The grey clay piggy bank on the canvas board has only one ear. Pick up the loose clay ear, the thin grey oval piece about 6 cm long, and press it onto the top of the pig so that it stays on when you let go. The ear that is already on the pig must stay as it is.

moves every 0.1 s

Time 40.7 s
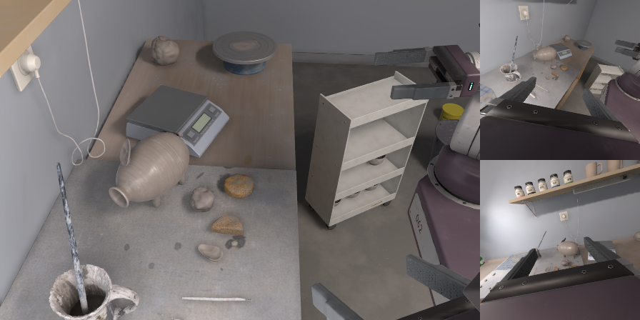C541 R568607435400507498498499600110e623543419 L535605323468550581594505535110e597533298

R499500499500500500460 L499500499
R492504502499499497460
R482511507498498493460
R470518511496496489473
R460523512495496485500
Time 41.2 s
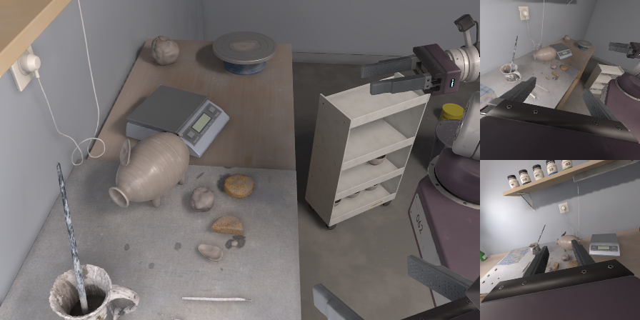C541 R559613439402518493494504600054e617542421 L535605322468550581594505535110e597533298

R454525509495496483500
R453525504495496482500
R453524498495497482500
R453524492496498482500
R455523486496498481500
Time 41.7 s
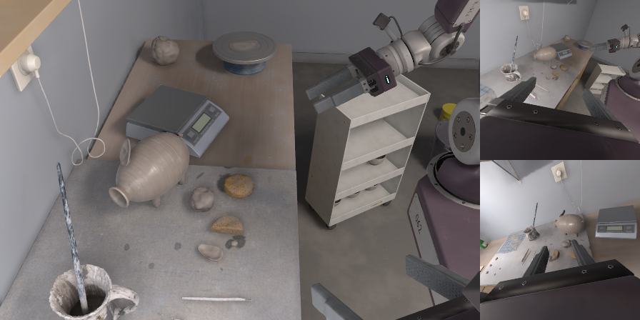C541 R534626439413547483489517598054e599540419 L535605323468550580594505535110e597533298

R457522481497499481500
R459522476498501481500
R462522471498502481500
R467522467499504482500
R471523464500505482500
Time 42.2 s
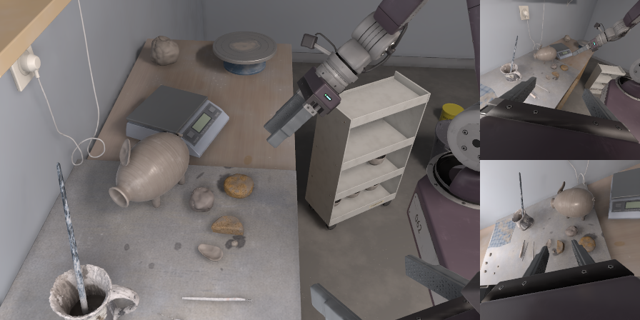C541 R514639425434573482499524597054e585538410 L535605322468550580594505535110e597533298

R475523461502507483500
R479523460503509484500
R483523460505510486500
R486522461507511489500
R490519466507510492500
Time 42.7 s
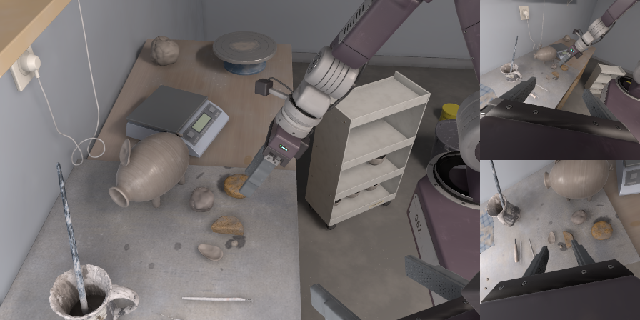C541 R504652404453588498521513597054e573539398 L535606322468550580594505535110e597533298

R494512477505507496500
R498507487503505498500
R500505491502504499500
R498504491502503500500
R497505490502503501500
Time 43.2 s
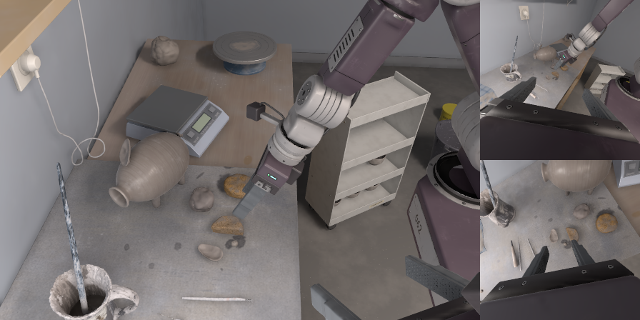C541 R502656397457590507530506595054e567541391 L535605322468550580594505535110e597533298

R497506489502503501500e493504491 Le500500500
R498506489503503500500
R497506485504504501500
R497511479505506502500
R498508482504505502500
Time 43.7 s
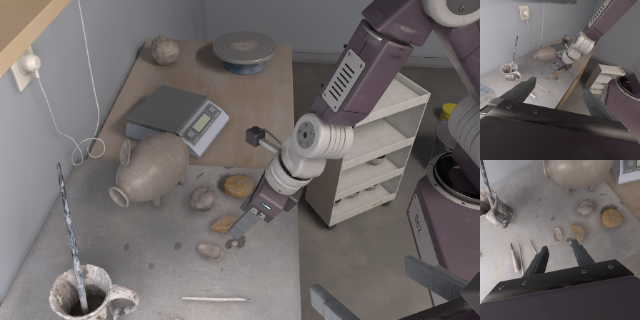C541 R501660389456588518537500593054e562544383 L535606322468550580594505535110e597533298

hold
R500500499
hold
hold
hold
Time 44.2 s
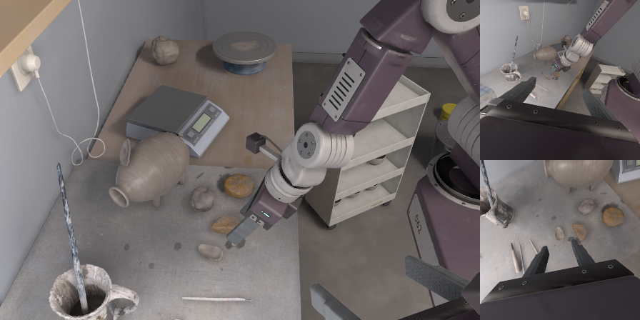C541 R500661388456588519538500592054e561545381 L535605322468550581594505535110e597533298

R496507501500501501500
R491516503
R487524505501501501500
R484528506501502501500
R482530507501502502500
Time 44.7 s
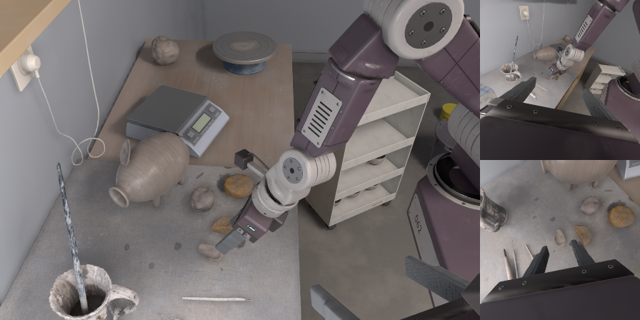C541 R494672390455587521541499591054e551553380 L535605322468550580594505535110e597533298

R482530507500501502500
R485525506500501502500
R489519505
R495510503
hold
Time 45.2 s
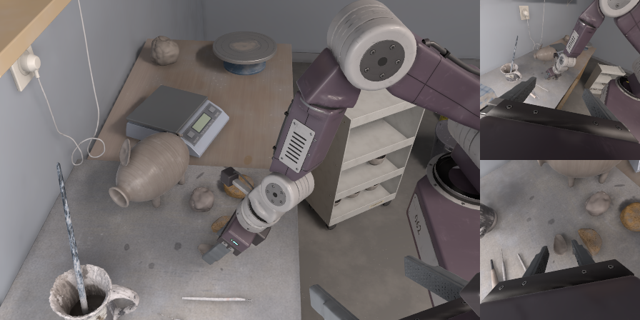C541 R488682392454586522542500591054e542564381 L535606322468550581594505535110e597533298

hold
hold
R500499500
hold
R498503501
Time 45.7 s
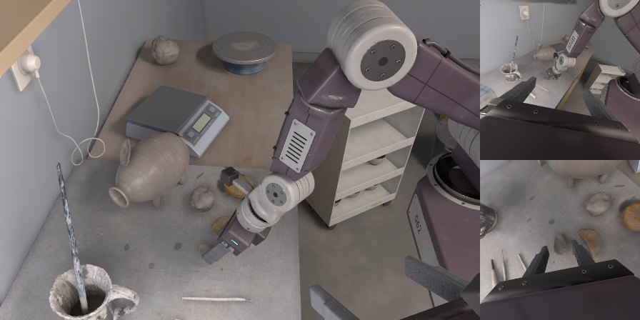C541 R488682392453586522542500591054e542564381 L535606322468550581594505535110e597533298

R495509502
R494511503500500500492
R495509503
R497505502500500500492
hold
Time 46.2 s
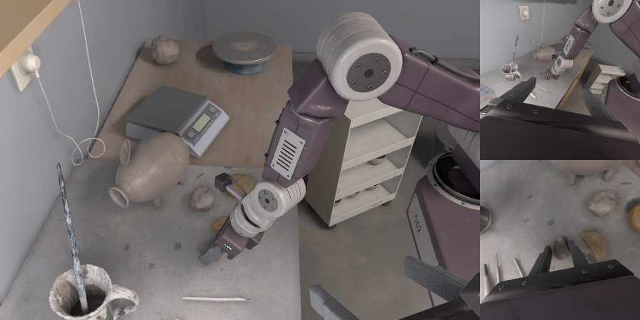C541 R485687393454586522542500591040e539569381 L535606322468550581594505535110e597533298

R501499500500500501492
R501499500
R501499500500500500492
hold
R500499500500500500492
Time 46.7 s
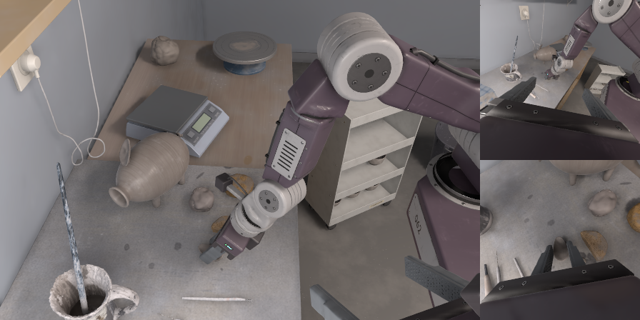C541 R485687393453586522542500591033e539569381 L535606322468550581594505535110e597533298

hold
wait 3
R502499501
hold
hold
hold
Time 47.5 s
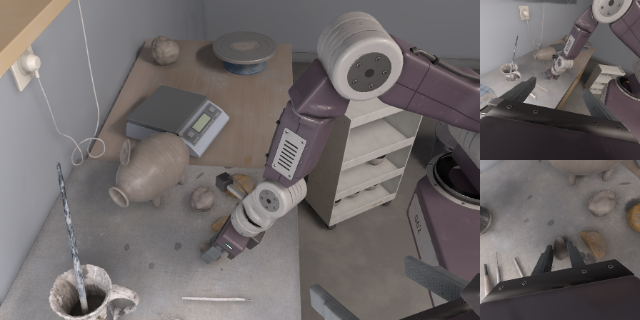C541 R485687394453586522542500591033e539568381 L535606322468550581594505535110e597533298

R499486501502498500500
R497472503505495500500
R493463507507493500500
R489460512509491500500
R484460516510490500500
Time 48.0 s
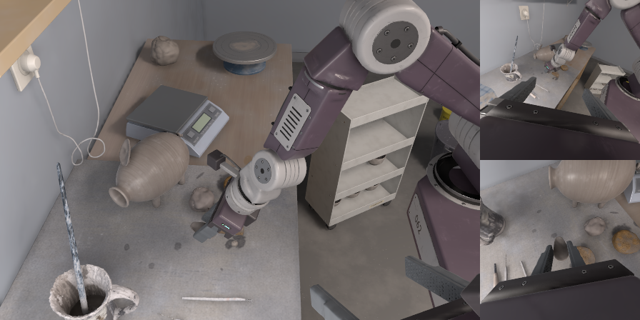C541 R481671397451583526531489594033e545559383 L535605322468550581594505535110e597533298

R481462518511490500500
R477465521511490500500
R474467525512489501500
R470470528512488501500
R468473530512489500500
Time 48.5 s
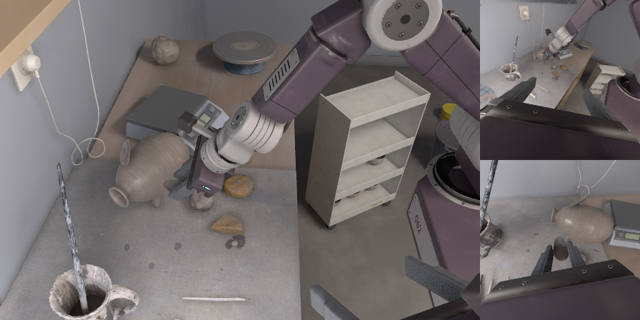C541 R468653410445577532512470595033e549554388 L535605322468550581594505535110e597533298

R471479527511490500500
R477485522509492501500
R487492512505495501500
R496497504
hold
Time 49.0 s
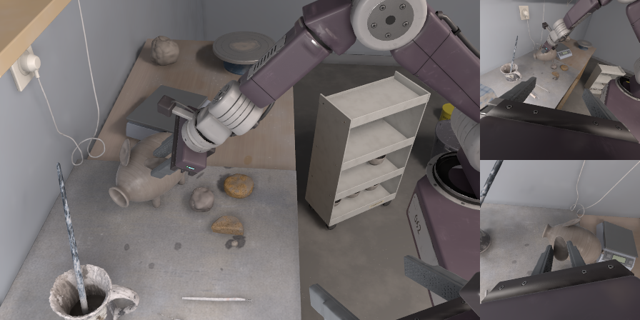C541 R460649418442574534503461592033e547556392 L535606322468550581594505535110e597533298

hold
hold
hold
R492497509503497500500
R483496517506495500500
R482504518506494501500
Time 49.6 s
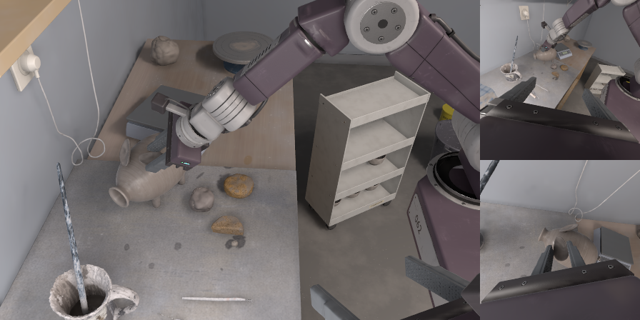C541 R455648422440572535499456590033e546558394 L535605322468550581594505535110e597533298

R486513515505494501500
R491514510
R496511505
R499509503
R500507502
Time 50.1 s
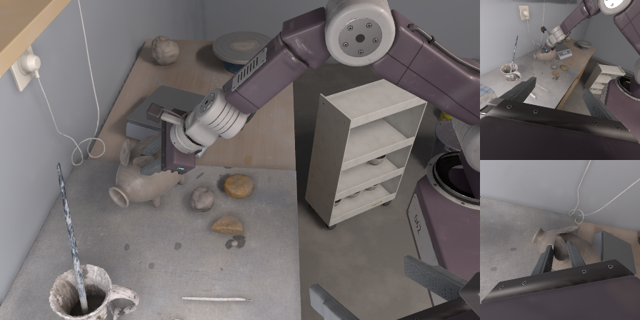C541 R451655426438571535495453588033e541565397 L535606322468550581594505535110e597533298

R501504501
R501504501
hold
R501504501500500499500
hold
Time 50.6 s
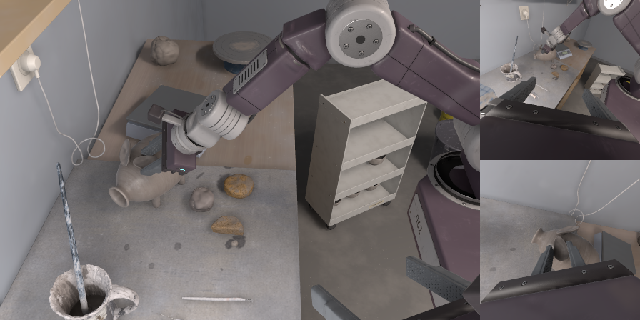C541 R452655426438570535496452588033e541565397 L535605322468550581594505535110e597533298

hold
R501502501
R501501501500500499514
hold
hold
R501500500
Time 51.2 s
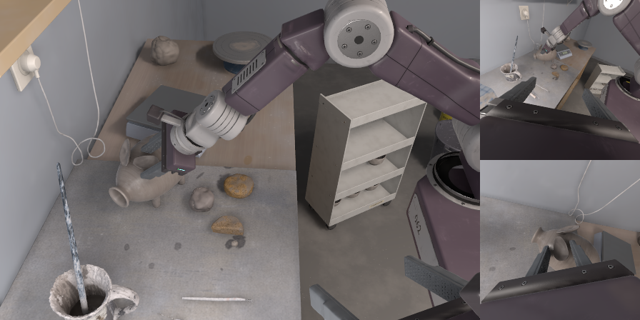C541 R451656427439571535495452588047e541565397 L535606322468550581594505535110e597533298

R502497499
R507486495
R512474490
R516464489
R517459489500500500523
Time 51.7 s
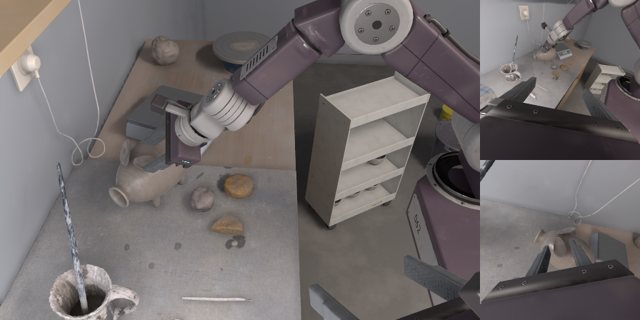C541 R454648424438571535495452588047e546558395 L534606322468550581594505535110e597533298

R517456492
R516458494
R513467496
R508478497
R504489499
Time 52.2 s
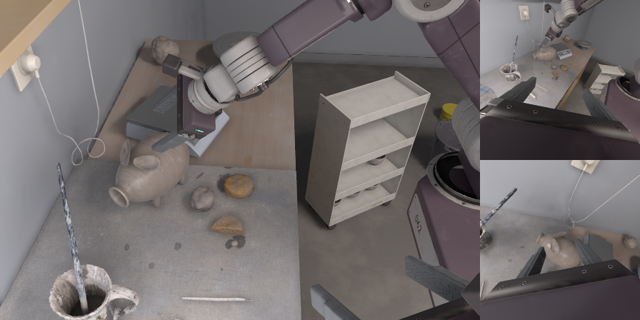C541 R462627420438570535495452588070e558547392 L535605322468550581594505535110e597533298

R502496500
hold
hold
hold
hold
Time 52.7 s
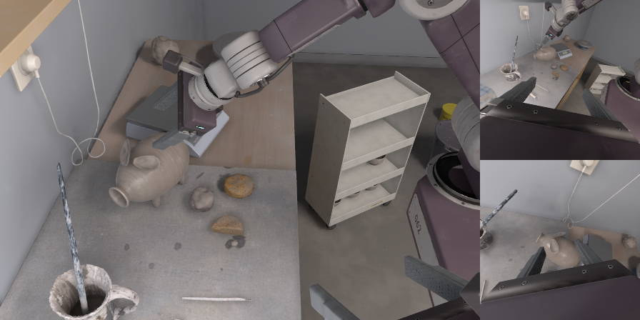C541 R462627420439571535495452588070e559546392 L535606322468550581594505535110e597533298

hold
hold
hold
hold
hold
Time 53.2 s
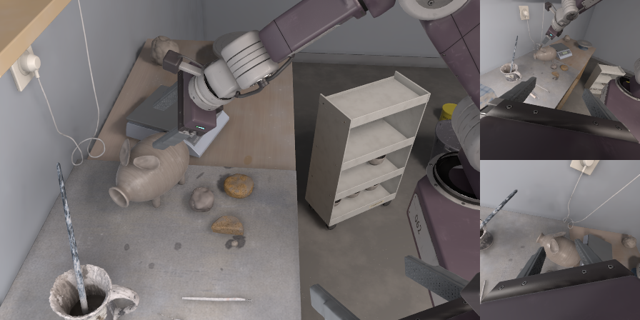C541 R462627420439571535495452588070e559546392 L535606322468550581594505535110e597533298

done
